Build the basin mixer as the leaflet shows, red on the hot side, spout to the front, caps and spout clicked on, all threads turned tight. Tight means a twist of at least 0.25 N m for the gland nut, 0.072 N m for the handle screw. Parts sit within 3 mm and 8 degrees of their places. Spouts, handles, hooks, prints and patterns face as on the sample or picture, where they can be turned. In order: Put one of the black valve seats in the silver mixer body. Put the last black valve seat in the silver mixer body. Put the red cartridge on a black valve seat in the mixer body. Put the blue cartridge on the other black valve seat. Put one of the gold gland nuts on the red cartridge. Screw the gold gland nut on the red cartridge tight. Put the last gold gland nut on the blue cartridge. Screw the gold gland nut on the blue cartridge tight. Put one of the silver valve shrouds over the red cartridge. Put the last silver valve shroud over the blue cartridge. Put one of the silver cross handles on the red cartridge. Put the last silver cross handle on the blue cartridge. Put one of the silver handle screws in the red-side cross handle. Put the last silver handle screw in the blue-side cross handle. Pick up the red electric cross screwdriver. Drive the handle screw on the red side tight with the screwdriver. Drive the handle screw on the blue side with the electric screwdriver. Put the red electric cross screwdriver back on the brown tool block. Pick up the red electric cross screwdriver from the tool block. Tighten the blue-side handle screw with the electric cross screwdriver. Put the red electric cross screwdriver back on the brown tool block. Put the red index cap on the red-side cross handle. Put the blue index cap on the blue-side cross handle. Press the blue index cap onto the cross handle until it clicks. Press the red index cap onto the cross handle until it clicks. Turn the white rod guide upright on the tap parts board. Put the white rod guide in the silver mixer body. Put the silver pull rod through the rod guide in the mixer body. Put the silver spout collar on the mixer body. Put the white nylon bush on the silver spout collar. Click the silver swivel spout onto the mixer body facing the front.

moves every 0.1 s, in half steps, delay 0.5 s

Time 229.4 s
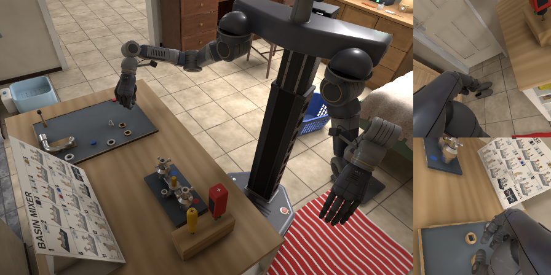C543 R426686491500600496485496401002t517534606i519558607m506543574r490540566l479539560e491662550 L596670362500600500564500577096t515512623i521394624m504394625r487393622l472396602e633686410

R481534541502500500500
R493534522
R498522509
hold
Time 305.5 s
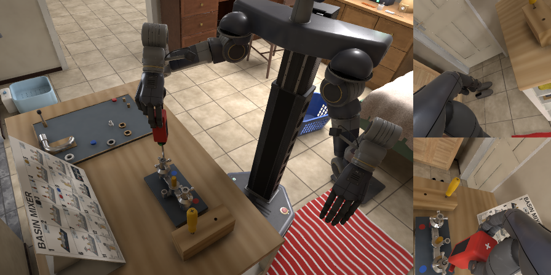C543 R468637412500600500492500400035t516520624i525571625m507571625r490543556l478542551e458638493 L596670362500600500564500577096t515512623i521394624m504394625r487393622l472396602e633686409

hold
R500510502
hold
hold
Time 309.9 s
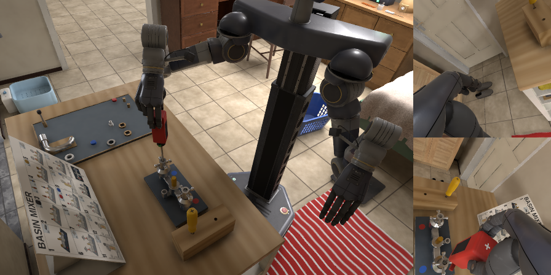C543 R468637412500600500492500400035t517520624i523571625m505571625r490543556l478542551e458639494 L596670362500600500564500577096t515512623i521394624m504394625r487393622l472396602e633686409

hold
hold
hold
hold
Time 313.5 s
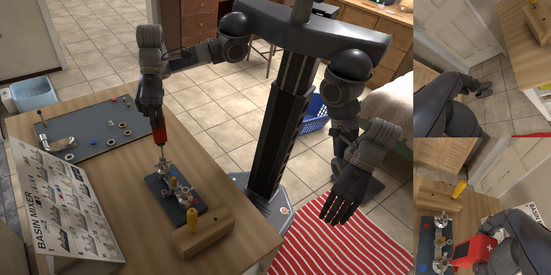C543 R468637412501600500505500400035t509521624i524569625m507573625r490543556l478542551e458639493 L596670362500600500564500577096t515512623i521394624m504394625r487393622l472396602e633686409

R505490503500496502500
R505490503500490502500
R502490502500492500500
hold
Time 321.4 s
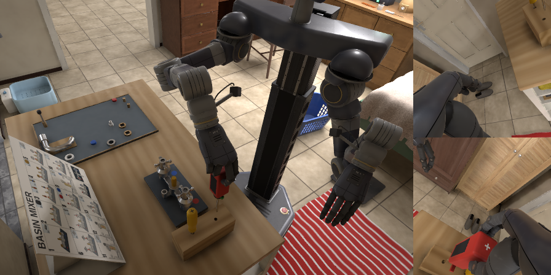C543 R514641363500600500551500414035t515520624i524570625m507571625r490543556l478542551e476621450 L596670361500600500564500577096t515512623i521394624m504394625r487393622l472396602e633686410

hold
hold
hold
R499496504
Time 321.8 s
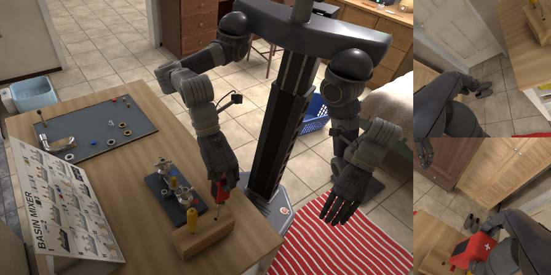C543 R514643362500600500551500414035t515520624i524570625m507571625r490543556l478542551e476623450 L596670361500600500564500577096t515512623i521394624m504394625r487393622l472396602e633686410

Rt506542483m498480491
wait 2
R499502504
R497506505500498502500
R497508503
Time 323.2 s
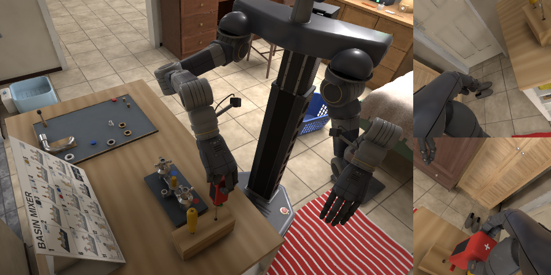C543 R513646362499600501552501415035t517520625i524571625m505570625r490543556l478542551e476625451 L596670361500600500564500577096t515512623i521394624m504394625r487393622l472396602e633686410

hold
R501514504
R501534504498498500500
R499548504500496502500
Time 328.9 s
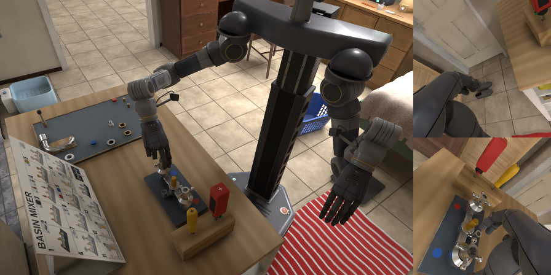C543 R468679413500600500542500409076t515501624i523592625m506592626r490540566l479539560e465656505 L596670362500600500564500577096t515512623i521394624m504394625r487393622l472396602e633686410

R504534501
R502538502500498500500
R500530502
R500518502
R502506502500500500500
hold
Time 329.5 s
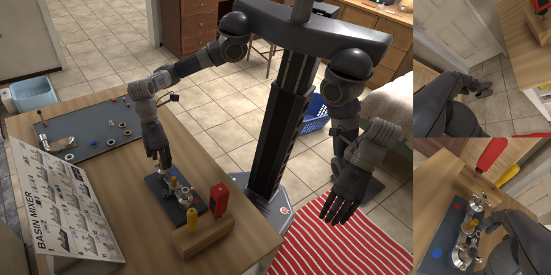C543 R468682412500600500543500410076t515501624i523592625m506592626r490540566l479539560e466658506 L596670362500600500564500577096t515512623i521394624m504394625r487393622l472396602e633686410

Rt500504500i500496500m500496500
Rt500505500
R500498502t500505500i500495500m500495500
Rt500505500i500495500m500495500
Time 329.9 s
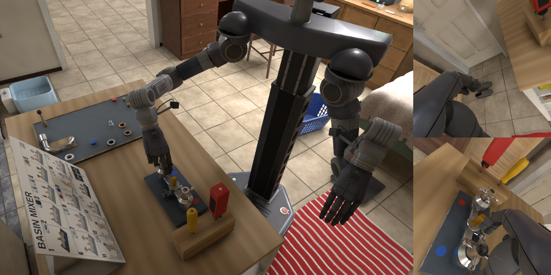C543 R468687412500600500543500410076t515501624i523592625m506592626r490540566l479539560e468661506 L596670362500600500564500577096t515512623i521394624m504394625r487393622l472396602e633686410

Rt500505500i500495500m500495500
Rt500499500i500495500m500495500
Rt500499500i500495500m500495500
R502498502i500495500m500495500
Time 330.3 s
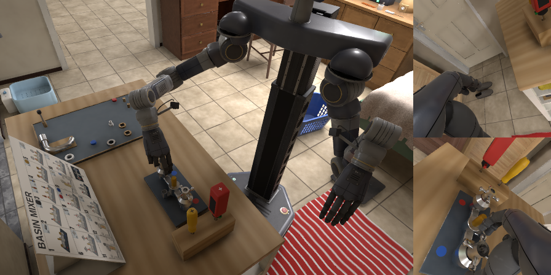C543 R468687412500600500543500410068t515505624i523588625m506588626r490540566l479539560e468661506 L596670362500600500564500577096t515512623i521394624m504394625r487393622l472396602e633686410

Ri501500500m500494500
Rt500509500i500497500m500496499r500500499l500501499
Rt501519499i499493499m500493498r500500497l501500497
Rt501526498i499489499m500490497
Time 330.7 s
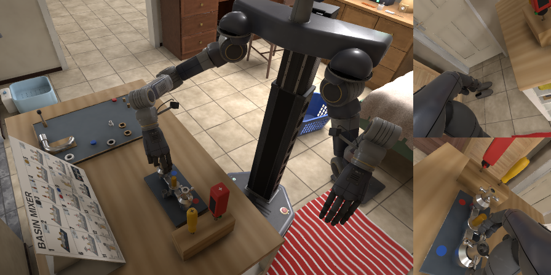C543 R468687412500600500543500410061t515506624i523582625m506582626r490540566l479539560e468661506 L596670362500600500564500577096t515512623i521394624m504394625r487393622l472396602e633686410

Rm500489497r500500497l501501497
Rt501525497i499488499m500486497r500500497l501501497
Rr500500497
Ri498488498r500500497l500500498
hold
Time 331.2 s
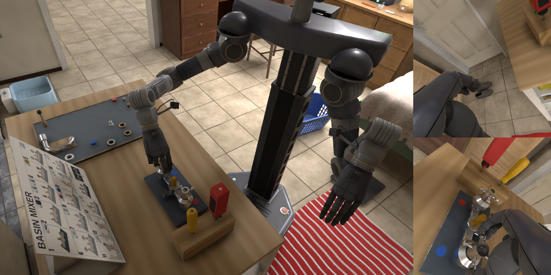C543 R468687413500600500543500410057t515508624i524580625m506580626r490540564l479539558e468661506 L596670362500600500564500577096t515512623i521394624m504394625r487393622l472396602e633686410

R502498500500498500500i498491499r500501497l500500498
R502498500500492500500
R502498500498488498500e493490495
R502498500498484498500i498494499r499501498l500501499
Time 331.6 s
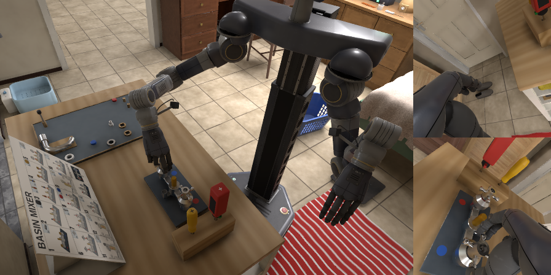C543 R468687413500600500543500410054t515509625i525578626m505579625r490540561l479540555e468660506 L596670362500600500564500577096t515512623i521394624m504394625r487393622l472396602e633686410

R502498502500484500500
R504498501500488500500
Ri498494499m502488497r500502499l500501499
hold
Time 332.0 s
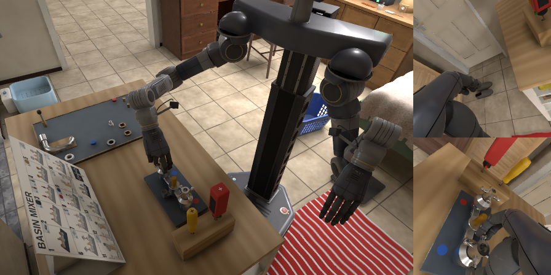C543 R468687413500600501546501411052t515510625i525575625m505579626r490541558l479540553e468660505 L596670362500600500564500577096t515512623i521394624m504394625r487393622l472396602e633686410

hold
R506498499500494500500
R506498499500490500500
R508498500500488500500
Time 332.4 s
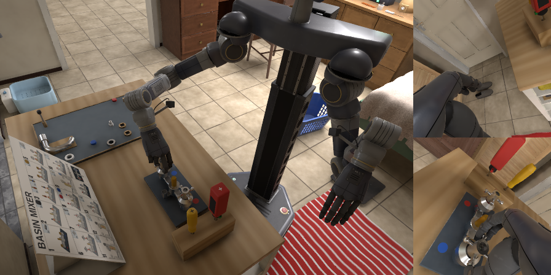C543 R467687413500600501554500416050t519511625i524571625m504580626r490542556l478541552e466658505 L596670362500600500564500577096t515512623i521394624m504394625r487393622l472396602e633686410

R508498500498490500500
R508498500498492498500
R508498500500494498500
hold
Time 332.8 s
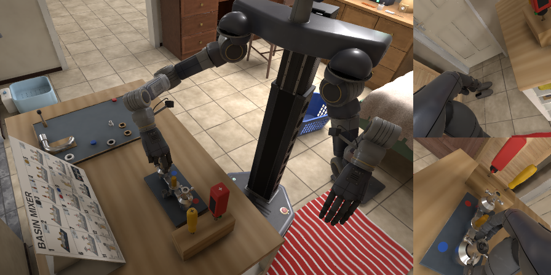C543 R467687413500600501556501417048t520511625i523569624m504580626r490543556l478542551e466658504 L596670362500600500564500577096t515512623i521394624m504394625r487393622l472396602e633686410

hold
hold
hold
hold
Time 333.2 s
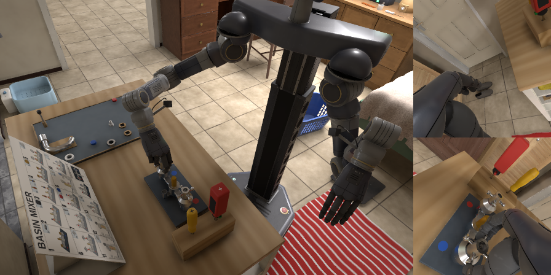C543 R467687413500600500559500419048t521512625i523569624m504580626r490543556l478542551e466658504 L596670362500600500564500577096t515512623i521394624m504394625r487393622l472396602e633686410

Rt496520497i500501500m502489497r500500501l500500501
Rt495508499i500510501m502498499r500499502l501498502
Rt494495500i500519501m502508500r500499505l500499504
Rt494491500i500520501m502511500r500498505l500498505
Rt494491500i500517500m502510500l500499504
Rt496494500i500506500m502505500r500500502l500500502
Rt499498500m501501500r500500502l501500502
Rr500500502
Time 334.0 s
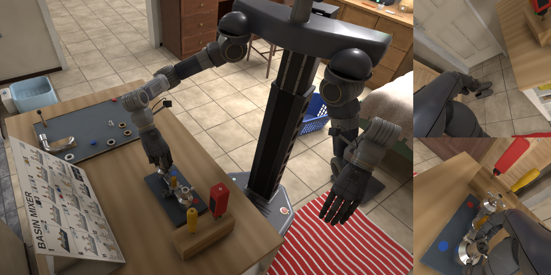C543 R468687413500600500559500419055t520510625i523577625m504583626r490542558l478540553e466658503 L596670362500600500564500577096t515512623i521394624m504394625r487393622l472396602e633686410

Rt501501500r500500502
Rr500500502l500500502
hold
Rr500499501
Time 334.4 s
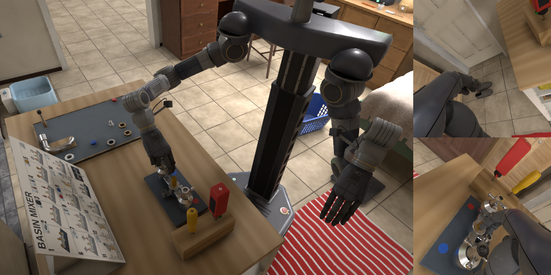C543 R468687412500600500560500420076t514501625i523592626m506592626r490541562l478540557e466658503 L596670361500600500564500577096t515512623i521394624m504394625r487393622l472396602e633686410

Rr500499501
R500498502500506500500
R500498502500518500500
R501500504500526500500
R501500504500528500500
R502498502500520500500
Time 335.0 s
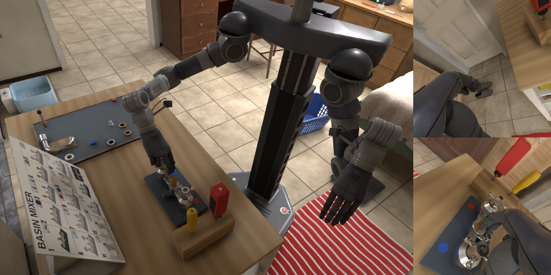C543 R468687412500600500560500420075t515502625i523592626m506592626r490541565l478539560e466658503 L596670362500600500564500577096t515512623i521394624m504394625r487393622l472396602e633686410

hold
hold
hold
Rt500504500i500496500m500495500
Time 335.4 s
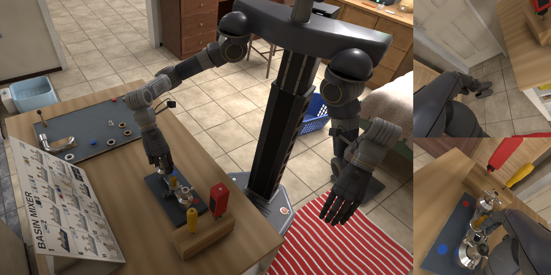C543 R468687413501600500548500412075t515502625i523592626m506592626r490540566l478539560e467659505 L596670362500600500564500577096t515512623i521394624m504394625r487393622l472396602e633686410

hold
Rm500495500
Rt500503500i500497500m500495500
Rt500504500i500496500m500495500
Rm500495500
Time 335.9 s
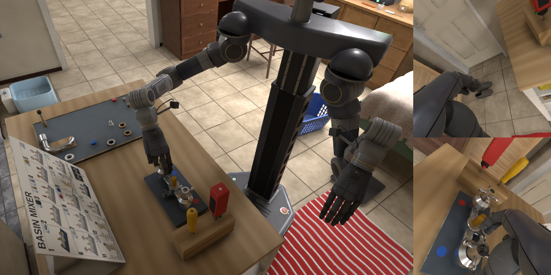C543 R468687413501600500543500410075t515502625i523592626m506592626r490540566l478539560e468660506 L596670362500600500564500577096t515512623i521394624m504394625r487393622l472396602e633686410

Rt500499500i500496500m500495500
Ri500496500m500499500
Ri500496500
Ri500496500
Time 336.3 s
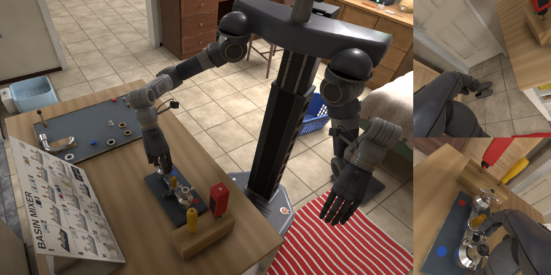C543 R468687413501600500543500410065t515506625i523587626m506585626r490540566l478539560e468660506 L596670362500600500564500577096t515512623i521394624m504394625r487393622l472396602e633686410

Ri500500499m500499500
Rt501512499i500495499m500493498r500500499l501500499
Rt501525498i499489499m500487497r500500497l501500497
Rt502532495i499485498m500484495
Rm500484496r500500497l501500497
Rt502533494i498483497m500482496r500500497l501500498
Rl500500498
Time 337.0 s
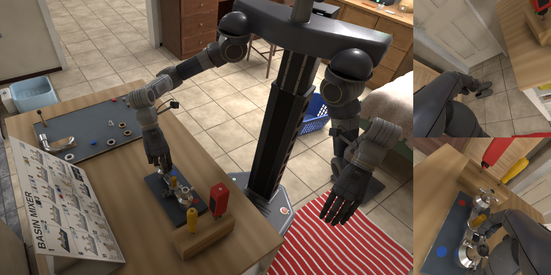C543 R468687413501600500543500410059t515507625i524581625m506582626r490540566l478539560e468660506 L596670362500600500564500577096t515512623i521394624m504394625r487393622l472396602e633686410

Ri497483497m501484496r500500497l500500498
Ri497487498m501496499l500500498
R506500492498496500500t502533491i499491499m500488497r500501497l500501498
R506500492500488500500l500501498
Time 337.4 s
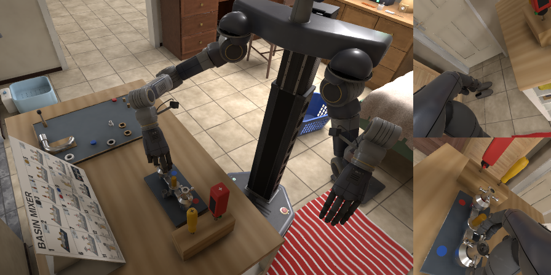C543 R468687413501600500543500410054t515510625i525579625m505579625r490540562l479539556e468660506 L596670362500600500564500577096t515512623i521394624m504394625r487393622l472396602e633686410

R506500492500484500500l500501498
R507500494500482500500r499501498
R507500494500484500500
Rt498534491r500501499l500501499
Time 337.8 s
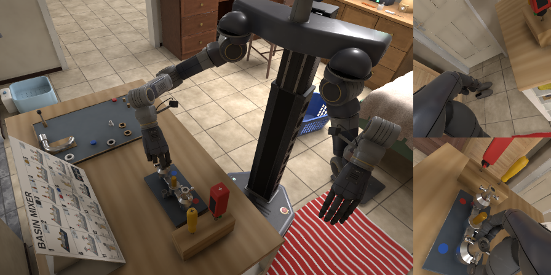C543 R467687414500600500544500410036t516515624i523567624m506566622r490540559l479540554e468660507 L596669362500600500564500577096t515512623i521394624m504394625r487393622l472396602e633686410

hold
Rt495534491m501491497r500502499
hold
hold
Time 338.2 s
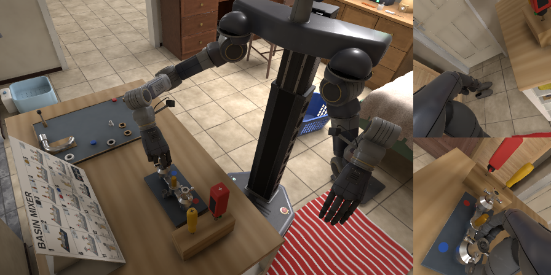C543 R467687414501600500552500415036t519515625i523567624m505565623r490541557l478541552e467659505 L596669362500600500564500577096t515512623i521394624m504394625r487393622l472396602e633686410

hold
Rt494534491i499492498m501491496
hold
hold
Rt493534491
hold
hold
Rt492534491i499493498
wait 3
Rt491534490
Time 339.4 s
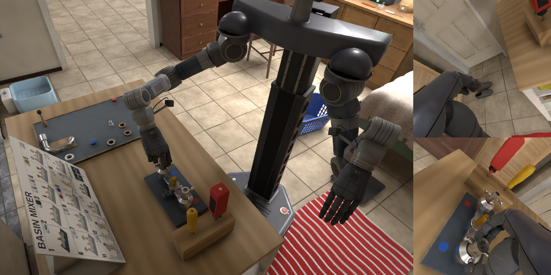C543 R467687414501600500553500415036t518515625i524567624m505565623r490543555l478542551e467659505 L596669362500600500564500577096t515512623i521394624m504394625r487393622l472396602e633686410

hold
hold
R509500494500502502500
R509500494500506502500e498498502
R509500494500508500500e499498504
R507500494500508500500
R507500494500504500500t493534491m500489496
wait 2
R503500497500502500500
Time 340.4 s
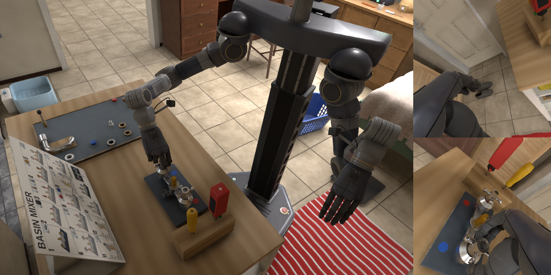C543 R467687414500600500549500413036t516515625i524566624m505565623r490543555l478542551e467659506 L596669362500600500564500577096t515512623i521394624m504394625r487393622l472396602e633686410

R502500502500504500500
Rt497534491i499494499m501488495
R502500500
hold
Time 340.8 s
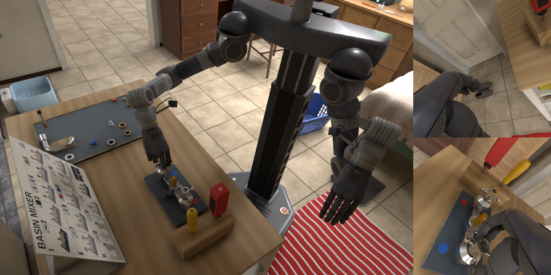C543 R467687414500600500546500411036t514515625i524566624m505565623r490543555l478542551e467660507 L596669362500600500564500577096t515512623i521394624m504394625r487393622l472396602e633686410

hold
R504504499500494502500t498532491m500486494
R504506499500492502500
R504506499502488500500
R502506500502484500500
R504506499502484502500
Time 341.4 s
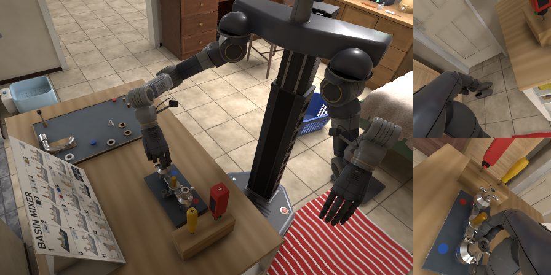C543 R467687414501600500543499410036t513516624i524567625m506567624r490543555l478542551e468660508 L596670362500600500564500577096t515512623i521394624m504394625r487393622l472396602e633686410

R504506499502488502500
Ri499492498m500487495
hold
Rm500486494
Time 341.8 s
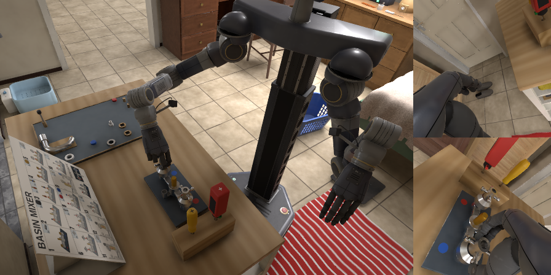C543 R467687414501600499547499412036t514516624i524567625m506567623r490543555l478542551e467660507 L596670362500600500564500577096t515512623i521394624m504394625r487393622l472396602e633686410

hold
hold
hold
hold
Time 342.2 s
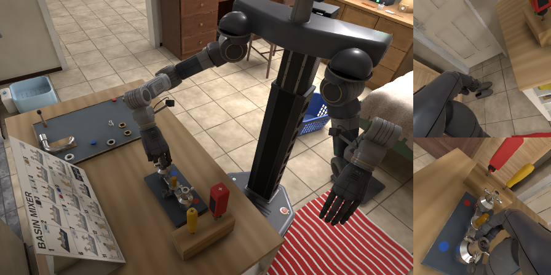C543 R467687414501600500552499415036t516516624i525567625m505566623r490543555l478542551e467659506 L596670362500600500564500577096t515512623i521394624m504394625r487393622l472396602e633686410

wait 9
R504506499500492502500
R504506499500488502500
R504506499502490500500
Rm501485493
hold
R504506499
hold
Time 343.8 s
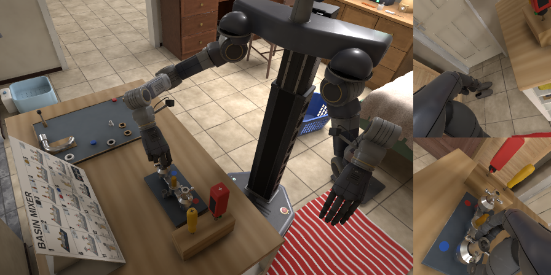C543 R467687414500600499553499415035t516516624i525567625m504566623r490543555l478542551e467659506 L596670362500600500564500577096t515512623i521394624m504394625r487393622l472396602e633686410

Rt493531491
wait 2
Rt509518494i497486496m501489498
Ri497486496
Ri497486496m501489498
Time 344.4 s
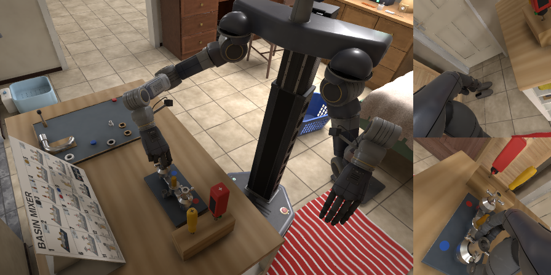C543 R467687414501600499556499417035t516516624i525567625m504566623r490543555l478542551e467659505 L596670362500600500564500577096t515512623i521394624m504394625r487393622l472396602e633686410

Rt508519494
Rm501489496
Rt508519493
hold
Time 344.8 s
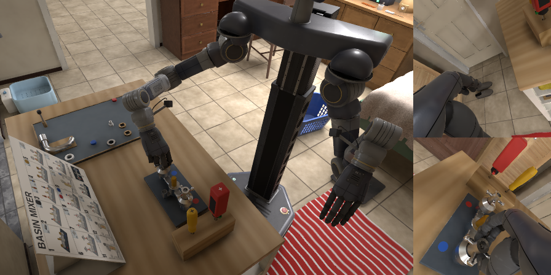C543 R467687413501600499557499418014t508534620i525565624m505562621r490543555l478542551e466659505 L596670361500600500564500577096t515512623i521394624m504394625r487393622l472396602e633686410

R504502507502504502500
R504500507502506502500
R504500507502504500500
hold
Rt507519493m500488494
hold
